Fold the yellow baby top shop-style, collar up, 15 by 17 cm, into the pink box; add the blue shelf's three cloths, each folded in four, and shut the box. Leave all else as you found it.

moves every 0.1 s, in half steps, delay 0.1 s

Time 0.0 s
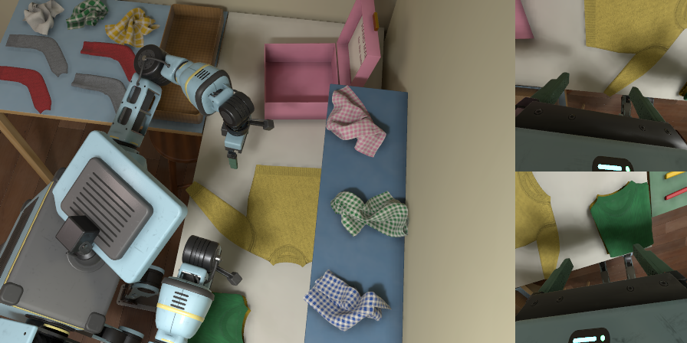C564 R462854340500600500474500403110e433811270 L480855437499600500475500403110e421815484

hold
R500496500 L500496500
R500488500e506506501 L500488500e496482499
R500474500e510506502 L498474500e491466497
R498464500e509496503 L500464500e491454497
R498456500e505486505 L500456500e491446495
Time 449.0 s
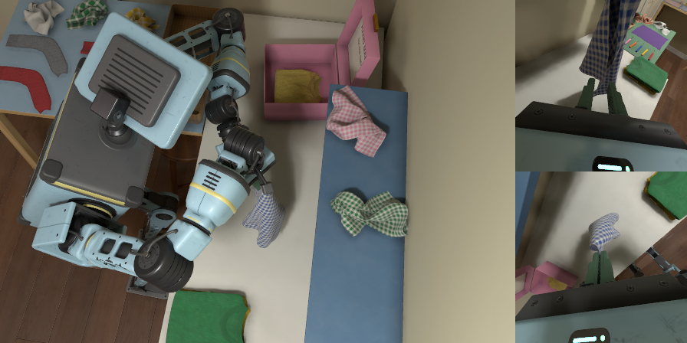C564 R495819391514599500427511432001e445779328 L490850409538550423410500456024e472827528

L502506490
L502508488
L504510485
L504510487
L504508487e507500491
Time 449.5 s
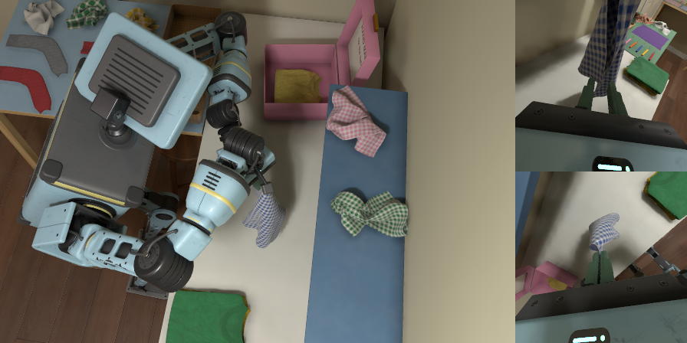C564 R495819391514599500427511433001e445779328 L491852405538551423410500456024e474829524

L502506490
L503504491
L501502494
hold
hold
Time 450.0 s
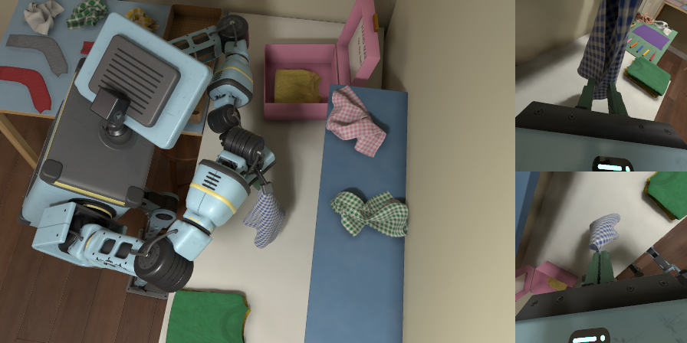C564 R495819391514599500427511433001e445780328 L492853403538551423410500456024e475829522

L500500500498500500496
hold
L500500500500500500500
hold
L500500500500500500496
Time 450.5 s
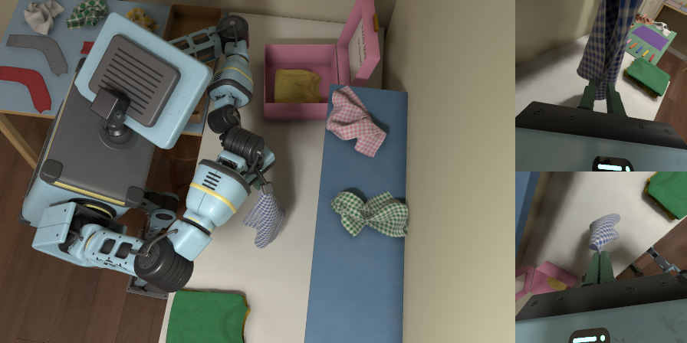C564 R495819391514599500427511432001e445780328 L492853403538550422410500456020e475829522

hold
L500500500500500500496
hold
L500500498500500500497
hold
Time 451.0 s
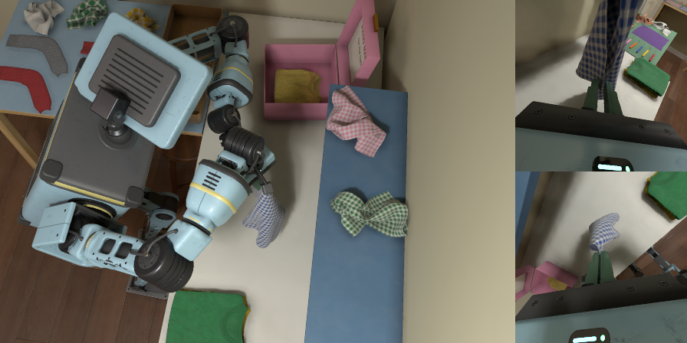C564 R495819391514599500427511433001e445780328 L492853403538550422410500456012e475829522

L502500500500500500497
hold
L500500500500500500504
hold
L500500500500500500495
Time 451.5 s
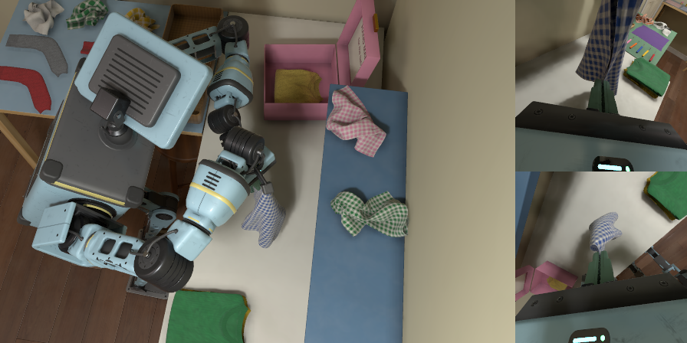C564 R495819391514599500427511433001e445780328 L492853403538550422410500456003e475829522

hold
hold
hold
hold
hold
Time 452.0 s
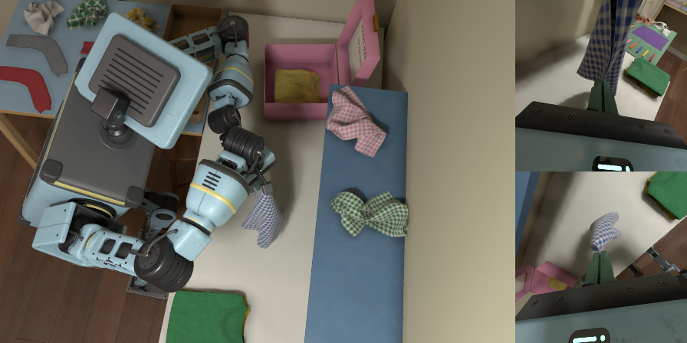C564 R495819391514599500427511433001e445780328 L492853403538550422410500456002e475829522

L499500504
L495498509
L492494515
L489492520
L489492522
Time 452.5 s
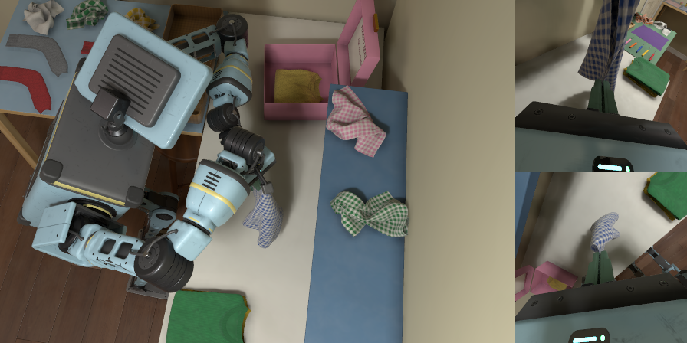C564 R495819391514599500427511432001e445780328 L491852405538550422410500456002e473829525

L491494518
L494496513
hold
hold
hold
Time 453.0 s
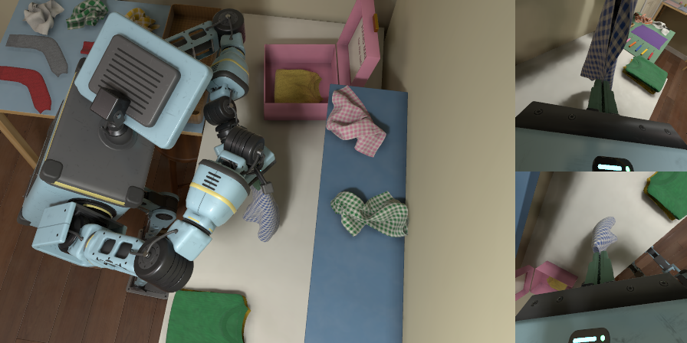C564 R495819391514599500427511433001e445780328 L489851409538550422410500456002e472828528

hold
hold
hold
hold
hold
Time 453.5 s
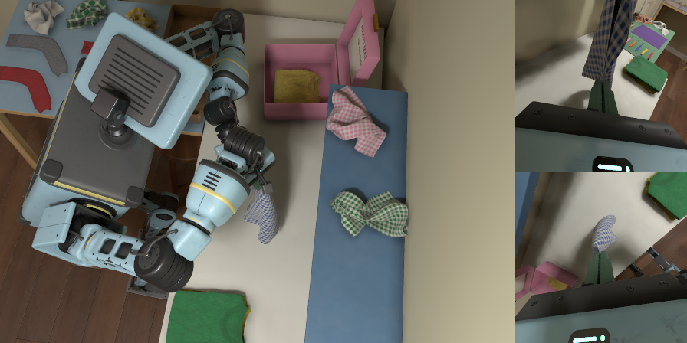C564 R495819391514599500427511433001e445780328 L489851409538550422410500456002e472828528

hold
hold
hold
hold
hold
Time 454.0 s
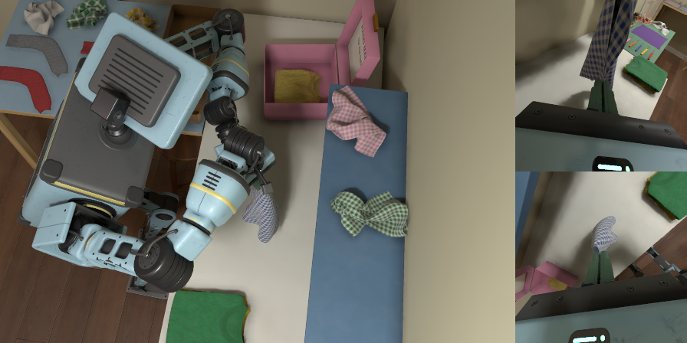C564 R495819391514599500427511432001e445780328 L489851408538550422410500456002e472828528

hold
hold
R500500500498488500500 L500498500500502500500
R500502500498474500500 L500496500502506500500
R500502500496466501500 L500494502502508500500
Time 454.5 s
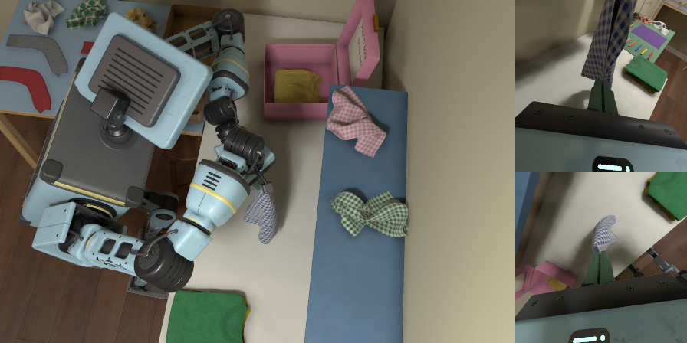C564 R495819391514599500429511430001e445780328 L489851408538550422410500456002e472828528

R498502498496466501500 L500494502502508502500
R498504498496466501500 L500492502502506502500
R498504498496466501500 L500492500502506500500
R498504500496466501500 L500492500500508500500
R498504500496468501500 L500492502500508500500
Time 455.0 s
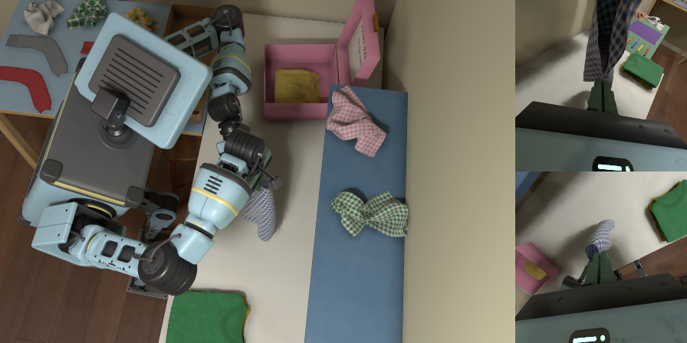C564 R495820390513599501455507411001e447783327 L489849409532552421407500462002e471825529

R498506498496468501500e502504498 L500492502502508500500
R498504498496466501500 L500490502502508502500e496480503
R498504498496466501500 L500490502502508502500e496482503
R498504498496466501500 L500490502502506500500e497484505
R498504498496466501500 L500492502502506500500
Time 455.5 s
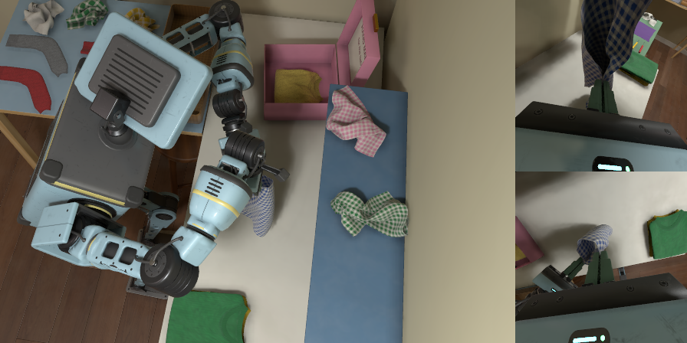C564 R494822390512599502487504401001e448785326 L489847409525553419405500470002e470820530

R498504498496466501500 L500490502502508500500
R498504498496468501500 L500490502502508502500
R498504500498468500500 L500490502500508502500
R498504498498466500500 L500492502500508500500
R498504498496466501500 L502492502502508500500
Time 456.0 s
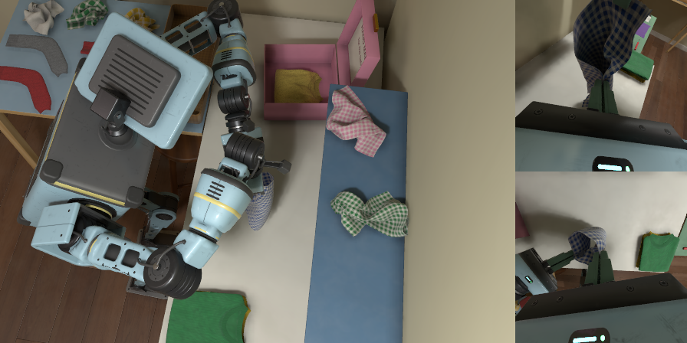C564 R493823390511599503518501402001e449788325 L489844410520554418403500476002e469818531

R498504498496468501500e502504500 L502492502504508499500
R498504500498466500500 L502492502504508501500
R498502498500466500500 L500490502502508502500
R498502498500466498500 L502488502502508500500
R498504498498468498500 L504490501502508500500
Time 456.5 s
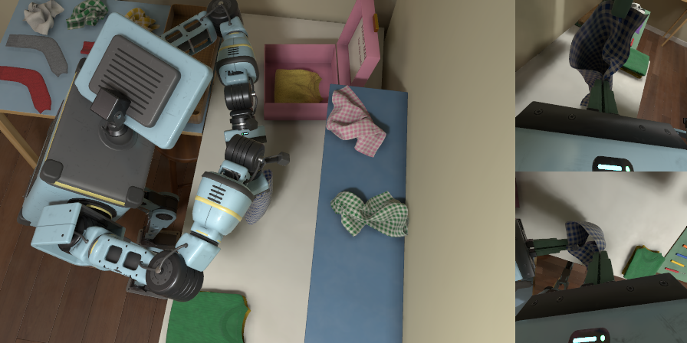C564 R493823389510599504548499412001e450790324 L490841410513556418401500484002e469817531

R498504500498468500500 L504490501502508500500
R498504500498466500500e499504496 L504490501502508500500
R498502498500466498500 L504488501504508499500
R498502498500466498500 L504488501504508501500
R498502498498466500500 L504490501502508502500
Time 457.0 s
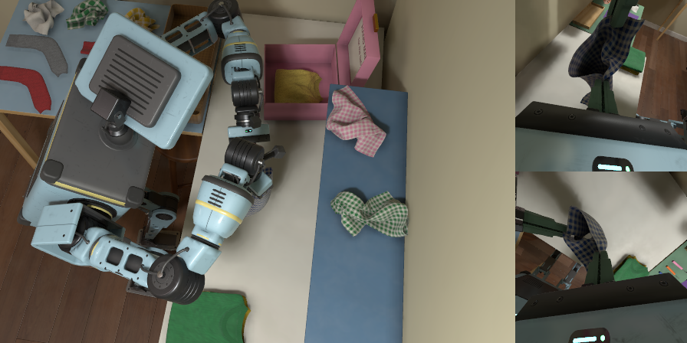C564 R492824389510599506573497431001e450792322 L491838411508558419400500491002e470817529

R498504498498466500500 L505490503502508500500
R498504498498468498500 L505490503502510500500
R498502498500468498500 L504490501502510500500e503494495
R498502498500466500500 L502492500502508502500
R498502498498466500500 L502492502504508499500
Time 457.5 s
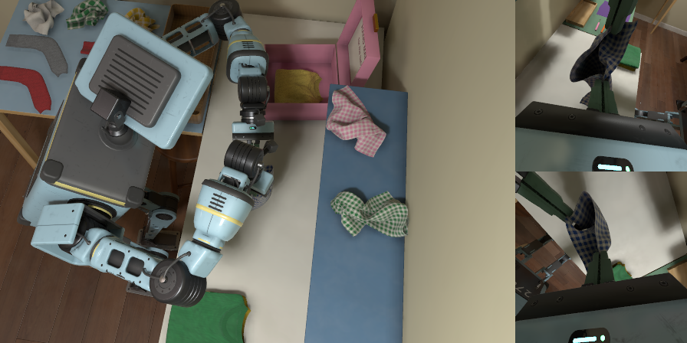C564 R491825389508599508590496457001e451795321 L492836411501559420400500499002e471817528

R498502500498466498500 L502494502504508499500
R498502500500466498500e500502498 L502494502502508500500
R498502500500470500500 L502496502502508502500
R500500500500482500500 L500498500
R500500500 L500500500500502500500
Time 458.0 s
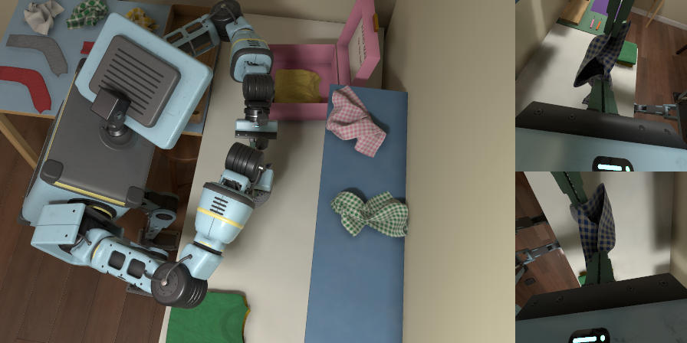C564 R491826389506599509599495485001e451796321 L493834412495562421400500506002e472817526

R500500500498498500500
hold
R500500500500500500500
hold
hold
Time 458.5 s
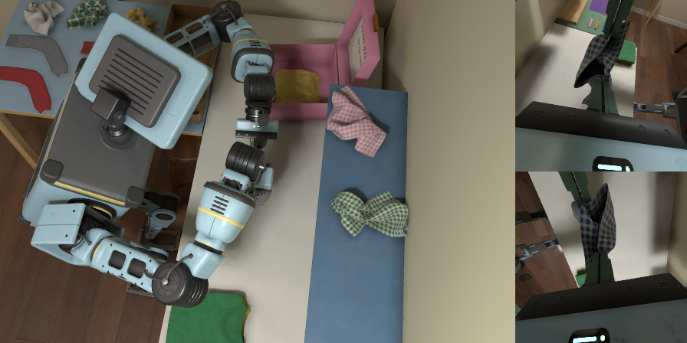C564 R491826389506599508599495486001e452796321 L493834412495562421400500507002e472817526

hold
L500498500500500500509
L500498502
L500498502500500500509
L501498504
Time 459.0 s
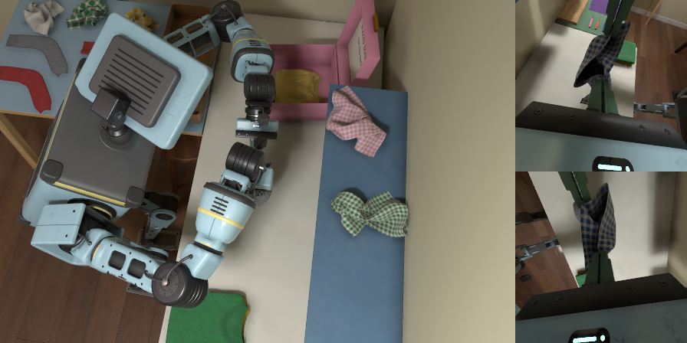C564 R491826389506599508599495486001e452796321 L493834412495562421400500506003e472817526

L501498504
L501498504
L501498504502500500500
L501496506
L502494510504502499500
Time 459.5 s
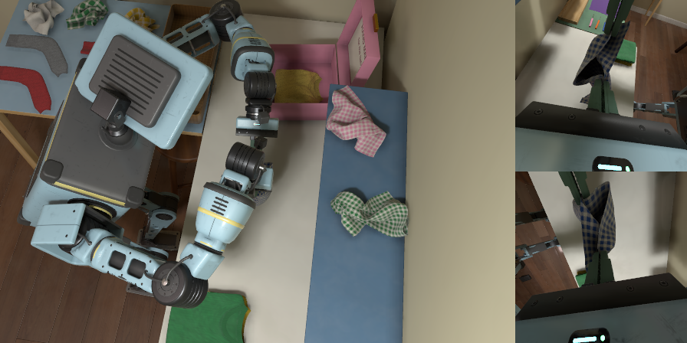C564 R491826389506599508599495486001e452796321 L493833413495562422400500506003e471817527

L502494512504502499500
L502494514
L504494516502500500500
L505494517504502499500
L503492518504502499500
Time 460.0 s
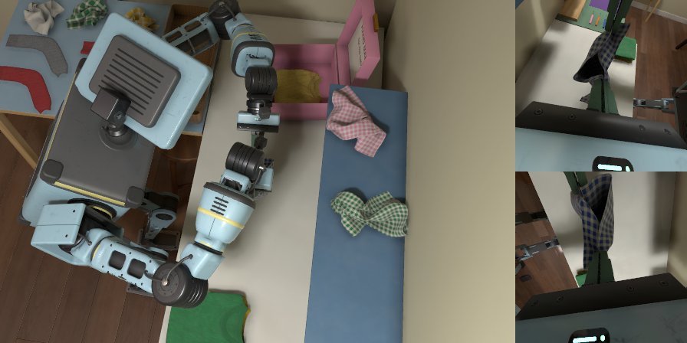C564 R491826389506599509599495486001e452796321 L494832417494565424400500508003e471816528

L503492518504500499500
L505492519504500499500
L505492519
L505492519504502499500
L505494519
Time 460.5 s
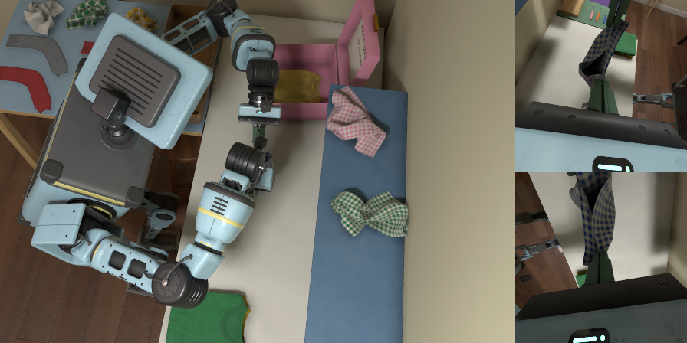C564 R491826389506599509599495486001e452797321 L494830422494567426400500508002e469815530

L505492519504500499500
L505494519504500501500e493490507
L503494518
L504496514504502499500
L504496512
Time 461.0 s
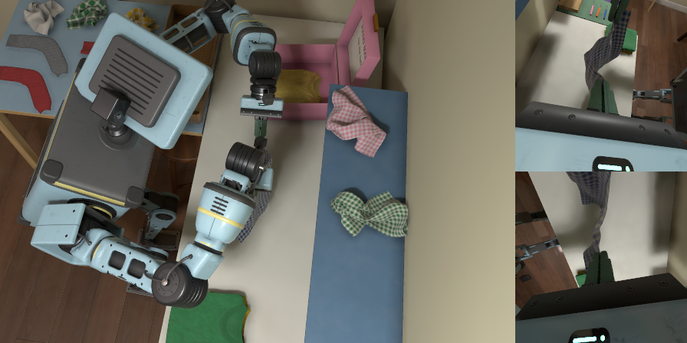C564 R491826389506599508599495486001e451796321 L496828427493569428400500509002e468814532

L501496508504500499500
L501496508
L501498504502500500500
hold
hold
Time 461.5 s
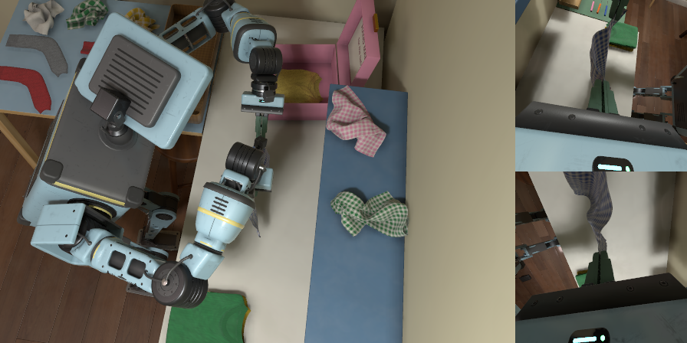C564 R491826389506599508599495486001e451796321 L496827428493571430400500510002e467813532

hold
hold
hold
hold
hold
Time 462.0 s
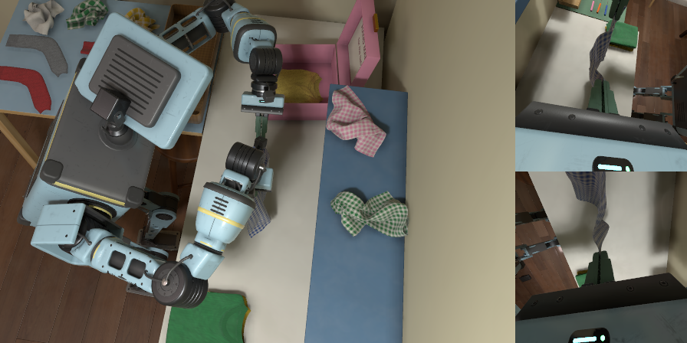C564 R491826389506599508599495486001e451796321 L496827428493571430400500510002e467813532

hold
hold
hold
hold
hold
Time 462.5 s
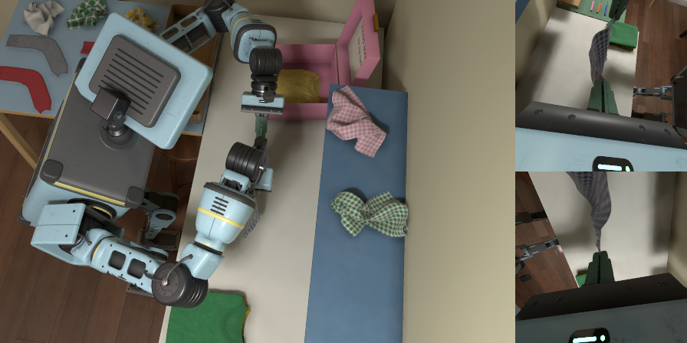C564 R491826389506599508599495486001e451796321 L496827428493571430400500510002e467813532

hold
hold
hold
hold
hold
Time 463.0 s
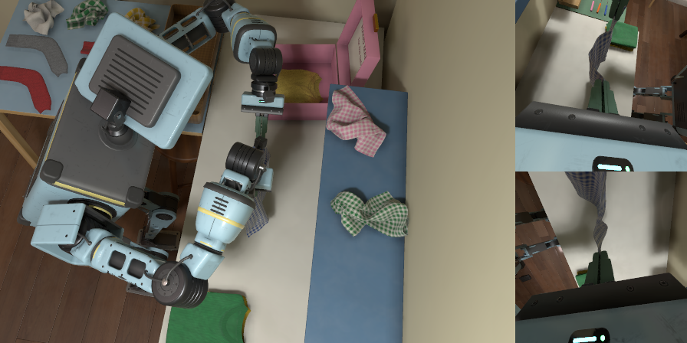C564 R491826389506599508599495486001e451796321 L496827428493571430400500510002e467813532

hold
hold
hold
hold
hold
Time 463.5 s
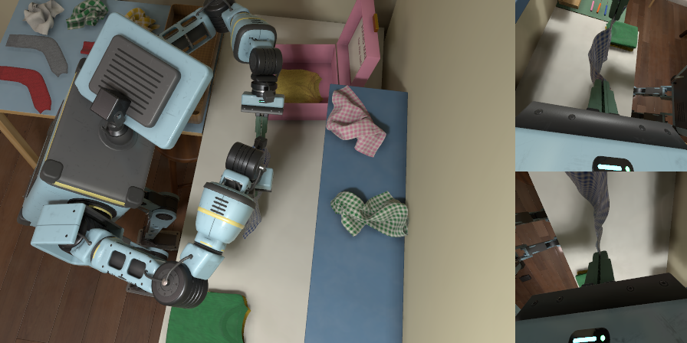C564 R491826389506599508599495486001e451796321 L496827428493571430400500510002e467813532

hold
hold
hold
hold
hold
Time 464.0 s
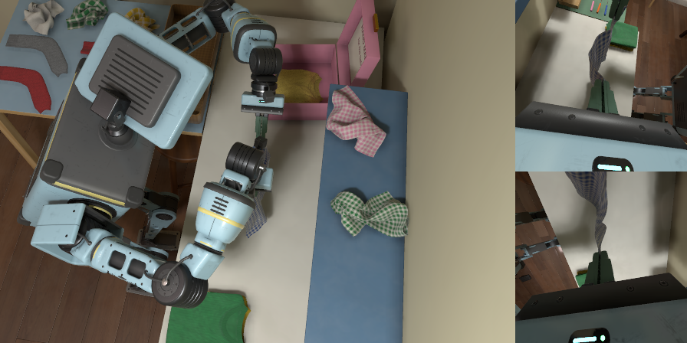C564 R491826389506599508599495486001e451796321 L496827428493571430400500510002e467813532

hold
hold
hold
hold
hold
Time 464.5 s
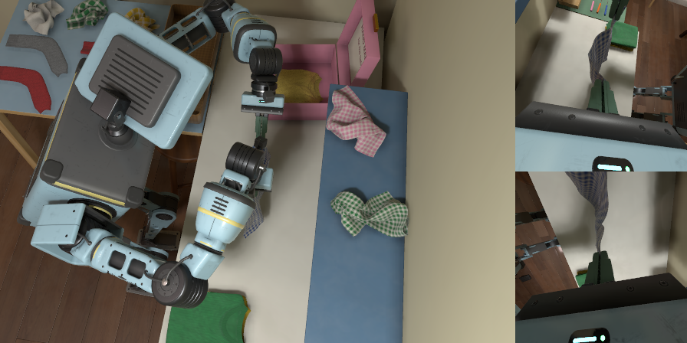C564 R491826389506599508599495486001e451796321 L496827428493571430400500510002e467813532

hold
hold
hold
hold
hold
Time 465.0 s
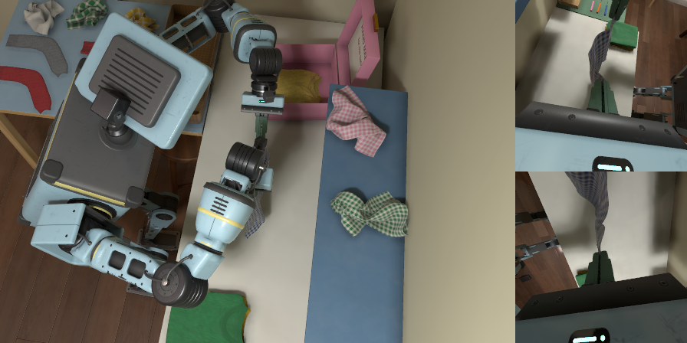C564 R491826389506599508599495486001e451796321 L496827428493571430400500510002e467813532

hold
hold
R508504499499500496500 L508504501505500495490
R516508500499500492500 L518508501513498490500
R524512498499500492500 L524512500514498488500
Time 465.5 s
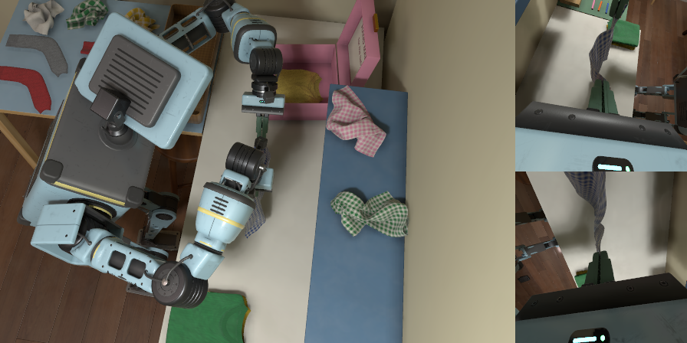C564 R493826389509599508599492486001e452797321 L498828429496574433400503510002e468812531

R526514498501498492500 L526512500514498488500
R530516497500498490500 L530514499514498488500
R532516495498500490500 L532514499514498488500
R534518495498500490500 L535516501514496488500
R534518497498500490500 L534516499512498488500e507484481
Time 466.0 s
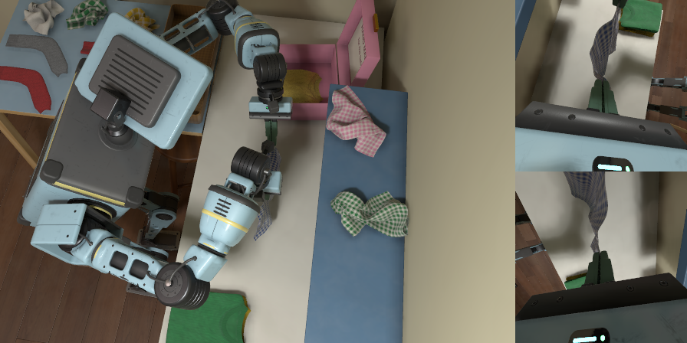C564 R501831388517598507598484487001e453800321 L506832428505582443401513509002e471809526

R536520497498500490500 L536516498512498488500
R536520497498500490500 L538516498514498488500
R536520497500500490500 L538516500514496488500
R536518497501500492500 L536516500514498488500
R536518497499500492500 L535514501514498488500
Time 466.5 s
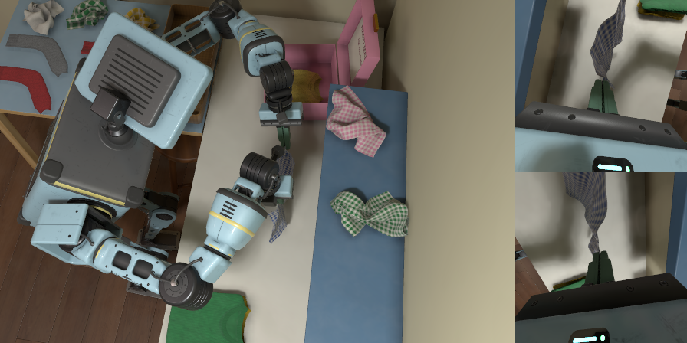C564 R509836387524597507596477487001e454802322 L515836428514587453403521509002e473807521

R534518497498500490500e505504505 L534514499514498488500
R532516497500500490500e502506500 L533514501512498488500
R530514497500500490500e502506500 L530514499512498488500
R528514496498500490500 L528510500514496486500
R524512498498498490500 L524510500514496486500
